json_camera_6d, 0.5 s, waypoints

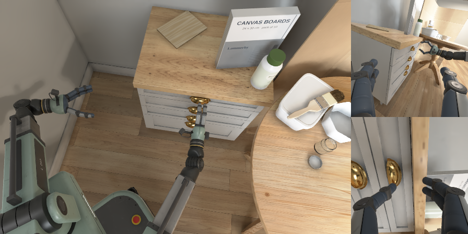R 113 -32 1030, 15 -91 39, 4 -39 -92, 54, tips 0 -36 145, 12 35 146, -12 35 146. L -363 -66 976, 96 -13 25, 25 80 -54, 126, tips 0 75 145, 12 -74 147, -12 -74 147. Camera 1006, 4 -39 -92
{"right": {"position": [0.113, -0.032, 1.030], "rotation": [-0.989, -0.149, 0.025, 0.035, -0.393, -0.919], "gripper": 0.054, "thumb": [0.000, -0.036, 0.145], "index": [0.012, 0.035, 0.146], "middle": [-0.012, 0.035, 0.146]}, "left": {"position": [-0.363, -0.066, 0.976], "rotation": [0.130, -0.586, -0.800, 0.252, 0.800, -0.545], "gripper": 0.126, "thumb": [0.000, 0.075, 0.145], "index": [0.012, -0.074, 0.147], "middle": [-0.012, -0.074, 0.147]}}

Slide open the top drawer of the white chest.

{"right": {"position": [0.111, -0.011, 1.081], "rotation": [-0.989, -0.149, 0.025, 0.035, -0.393, -0.919], "gripper": 0.054, "thumb": [0.000, -0.037, 0.145], "index": [0.012, 0.035, 0.146], "middle": [-0.012, 0.035, 0.146]}, "left": {"position": [-0.365, -0.044, 1.027], "rotation": [0.130, -0.585, -0.800, 0.252, 0.800, -0.544], "gripper": 0.126, "thumb": [0.000, 0.075, 0.145], "index": [0.012, -0.074, 0.147], "middle": [-0.012, -0.074, 0.147]}}
